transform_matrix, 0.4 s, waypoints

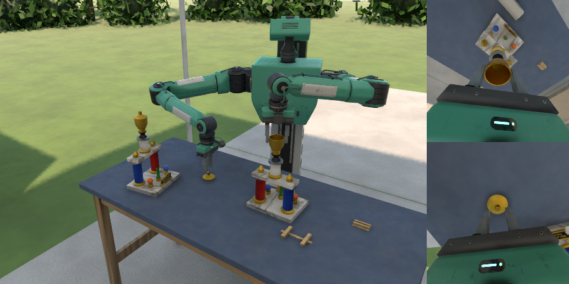R 460 -290 63, 1 0 -100, 96 -28 1, 34. L 626 43 312, 0 1 -100, -18 98 1, 57. Base. Camera 1863 217 869, -86 -29 -42, -31 95 -3
right matrix: 0.277 0.961 0.006 0.460 0.961 -0.277 -0.001 -0.290 0.000 0.006 -1.000 0.063; gripper: 0.034
left matrix: -0.983 -0.182 0.000 0.626 -0.182 0.983 0.006 0.043 -0.001 0.006 -1.000 0.312; gripper: 0.057
base: 0.000 0.000 0.000

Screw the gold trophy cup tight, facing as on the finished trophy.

left matrix: -0.779 -0.628 -0.005 0.626 -0.628 0.779 0.006 0.043 0.000 0.008 -1.000 0.312; gripper: 0.064
